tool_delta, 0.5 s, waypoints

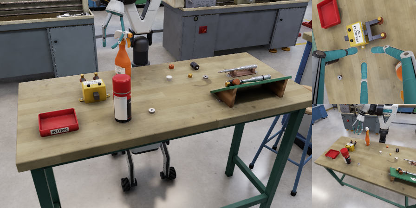R -214 496 1292, -23 91 -34, 36 41 84, 38, tips 0 -24 200, 22 13 200, -22 13 200. Base. Camera 1714, 1 54 84, 100 -3 0

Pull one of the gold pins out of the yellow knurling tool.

R564540619451498530492t500502500i496497500m504497500 B500500500
